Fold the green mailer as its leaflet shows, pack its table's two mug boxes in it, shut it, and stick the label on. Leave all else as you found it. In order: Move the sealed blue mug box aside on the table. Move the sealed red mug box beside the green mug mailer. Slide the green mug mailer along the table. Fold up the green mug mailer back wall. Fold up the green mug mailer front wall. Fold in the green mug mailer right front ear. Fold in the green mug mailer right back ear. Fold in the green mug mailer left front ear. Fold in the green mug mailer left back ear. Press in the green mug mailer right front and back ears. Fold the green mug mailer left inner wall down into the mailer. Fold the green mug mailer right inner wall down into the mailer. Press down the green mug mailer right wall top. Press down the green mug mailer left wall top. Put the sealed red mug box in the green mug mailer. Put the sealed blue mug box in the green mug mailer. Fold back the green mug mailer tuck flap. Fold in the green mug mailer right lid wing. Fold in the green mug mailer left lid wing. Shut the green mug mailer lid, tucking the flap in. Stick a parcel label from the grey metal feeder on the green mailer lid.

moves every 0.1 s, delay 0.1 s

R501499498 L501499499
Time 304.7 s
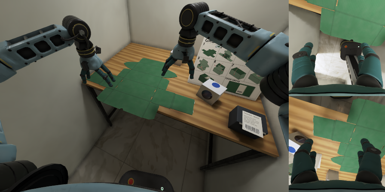C550 R543576350500600500401500516112t519434631i519566631m481566631r481434631e582532285 L449584344500600500599500483112t519566631i519434631m481434631r481566631e398539288 E510549

R501497498 L501497499
R501490499e498492501 L501490499e501491501
R501482499e498483501 L501481498e501482501
R500473498e498475501 L501473498e501474501
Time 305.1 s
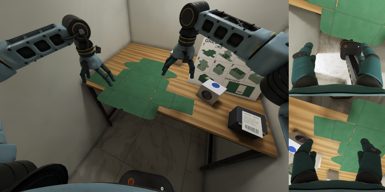C550 R543575350500600500401500516112t519434631i519566631m481566631r481434631e582533284 L449583344500600500599500483112t519566631i519434631m481434631r481566631e398540288 E510549

R501468498e497472500 L500467498e502471501
R501468498e497473500 L500468499e502473502
R501472499e497475501 L501471499e502474502
R500474499e498475501 L501474499e502475502
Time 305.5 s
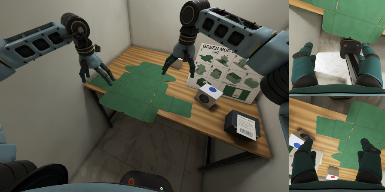C550 R543574350500600500401500516112t519434631i519566631m481566631r481434631e582532285 L449582344500600500599500483112t519566631i519434631m481434631r481566631e398539288 E510549

R501476499e499475501 L501476499e501474501
R501481498e500478501 L501481499e500476501
L501489498
R501496498
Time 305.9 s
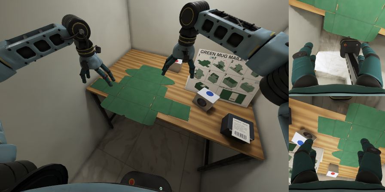C550 R543576350500600500401500516112t519434631i519566631m481566631r481434631e582533285 L449584344500600500599500483112t519566631i519434631m481434631r481566631e398539288 E510549

hold
hold
hold
hold
B501501499
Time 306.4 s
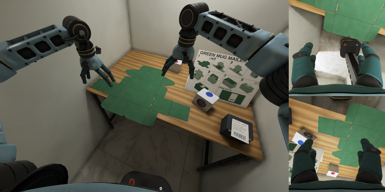C550 R543576350500600499401500516112t519434631i519566631m481566631r481434631e582533285 L449584344500600500599500483112t519566631i519434631m481434631r481566631e398539287 E510549

B506504495
B516510487
B527517477
L499502504 B537523469
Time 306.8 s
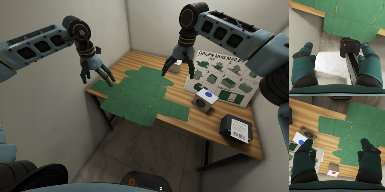C550 R543576350500600500401500516112t519434631i519566631m481566631r481434631e582533287 L449583345500600500599500483112t519566631i519434631m481434631r481566631e398540290 E510549

B544527464
B548529461
B550530459
B549529460
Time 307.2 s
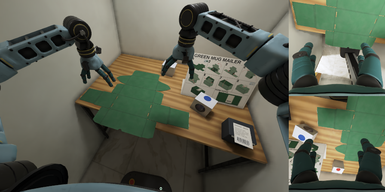C550 R543576350500600499401500516112t519434631i519566631m481566631r481434631e582533285 L449584345500600500599500483112t519566631i519434631m481434631r481566631e399539288 E510549

B544526463
B537523469
B529518476
B519512484
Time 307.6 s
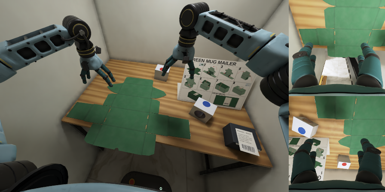C550 R543576349500600499401500516112t519434631i519566631m481566631r481434631e583532283 L449584344500600500599500483112t519566631i519434631m481434631r481566631e398539286 E510549

B509505493
hold
hold
hold
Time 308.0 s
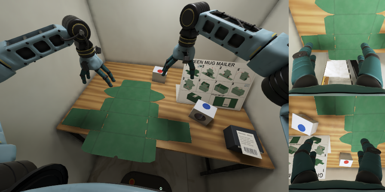C550 R543576349500600500401500516112t519434631i519566631m481566631r481434631e583532284 L449583344500600500599500483112t519566631i519434631m481434631r481566631e398539287 E510549

hold
hold
hold
hold
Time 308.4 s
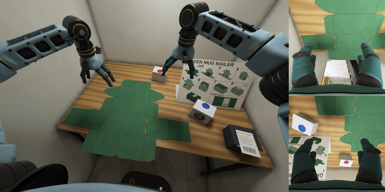C550 R543576350500600499401500516112t519434631i519566631m481566631r481434631e582533284 L449584344500600500599500483112t519566631i519434631m481434631r481566631e398539287 E510549

hold
E494503
E478511
E462520
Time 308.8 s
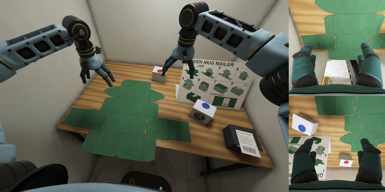C550 R542576350500600500401500515112t519434631i519566631m481566631r481434631e582533286 L447583344500600500599500485112t519566631i519434631m481434631r481566631e397539286 E509550

E459521
hold
hold
hold
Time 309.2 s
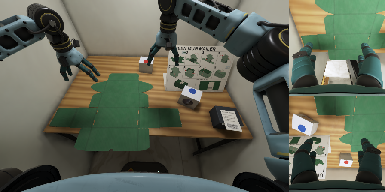C555 R523574356500600500400500500112t519434631i519566631m481566631r481434631e572531298 L431582335500600500600500499112t519566631i519434631m481434631r481566631e390538271 E501554

hold
hold
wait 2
R515508484502491501500t500502500i500499500m500499500r500501500
R529516469504483502500t500510503i500485504m500485504r500515504
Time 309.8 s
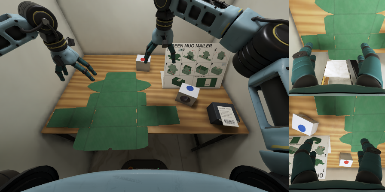C555 R522574356500600500400500499112t519434631i519566631m481566631r481434631e574531298 L430582334500600500600500500112t519566631i519434631m481434631r481566631e389537270 E500554

R540522457505477504500t500503500i500496500m500496500r500504500
R544523453505475504500t500511503i500482504m500482504r500518504
R543523453505474504500t500498499i500504499m500504499r500496499
R541523454505474503500t500509501i500486502m500486502r500514502e560514462 L500500499
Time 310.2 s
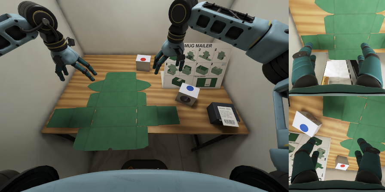C555 R533580344496600505403498476100t519441633i519557633m481557633r481443633e594534293 L430582334500600500600500500112t519566631i519434631m481434631r481566631e389537270 E500554

R541523454505474503500t500495498i500507498m500507498r500493498
R542523454504474503500t500504501i500492501m500492501r500508501
R542524453504474503500t500493498i500511497m500511497r500489497
R542524454504474503500i500508497m500508497
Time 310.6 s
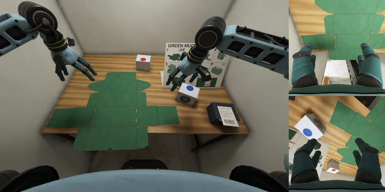C555 R547588329490599511415497448095t519442633i519554634m481554634r481446634e614540278 L430582335500600500600500500112t519566631i519434631m481434631r481566631e389537270 E500554

R542524454505474503500
R542523454505474503500
R542523454505474503500
R539522457505476503500
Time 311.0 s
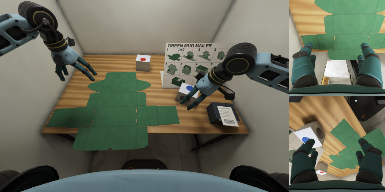C555 R561597314482598513435498424106t519438631i519561631m481561631r481439632e628546256 L430582335500600500600500500112t519566631i519434631m481434631r481566631e389537270 E500554

R527516470503483502500
R513508484
hold
hold
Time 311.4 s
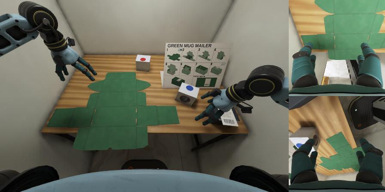C555 R572603303476596513454500411107t519438631i519562631m481562631r481438632e632549236 L430581335500600500600500500112t519566631i519434631m481434631r481566631e389538271 E500554

hold
hold
hold
R500499498
